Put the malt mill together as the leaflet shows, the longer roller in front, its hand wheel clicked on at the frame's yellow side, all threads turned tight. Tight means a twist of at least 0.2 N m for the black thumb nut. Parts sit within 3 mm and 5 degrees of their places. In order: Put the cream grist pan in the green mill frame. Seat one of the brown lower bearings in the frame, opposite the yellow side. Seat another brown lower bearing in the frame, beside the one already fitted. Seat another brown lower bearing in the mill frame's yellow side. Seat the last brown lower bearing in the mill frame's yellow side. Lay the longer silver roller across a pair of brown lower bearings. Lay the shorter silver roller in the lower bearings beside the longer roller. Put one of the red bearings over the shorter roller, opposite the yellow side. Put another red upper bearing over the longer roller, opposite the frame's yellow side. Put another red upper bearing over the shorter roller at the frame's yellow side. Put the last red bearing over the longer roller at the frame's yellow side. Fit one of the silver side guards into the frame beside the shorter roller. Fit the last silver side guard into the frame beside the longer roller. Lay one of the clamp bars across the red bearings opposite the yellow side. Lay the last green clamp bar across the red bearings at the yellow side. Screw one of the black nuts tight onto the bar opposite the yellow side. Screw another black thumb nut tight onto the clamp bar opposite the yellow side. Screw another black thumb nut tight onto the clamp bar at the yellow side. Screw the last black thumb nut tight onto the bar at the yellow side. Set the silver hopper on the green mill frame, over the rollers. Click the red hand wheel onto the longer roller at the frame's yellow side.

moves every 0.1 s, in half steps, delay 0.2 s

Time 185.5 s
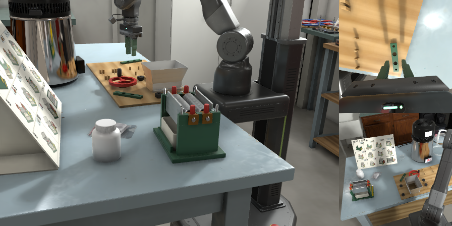C521 R461595671500600500438500578034e516474630

hold
R501514497
R501530497
R501534497500502500500
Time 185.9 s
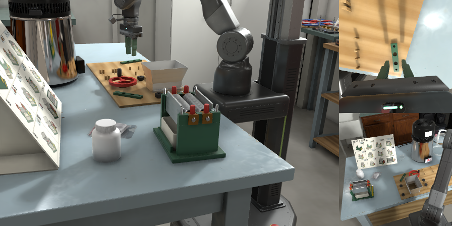C521 R461596671500600500438500578034e516474629

R502530499
R502518499
hold
hold
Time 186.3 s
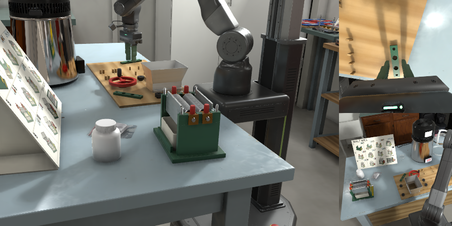C521 R461603670500600500439500579034e512477631

R503498498500500500466
hold
hold
hold
hold
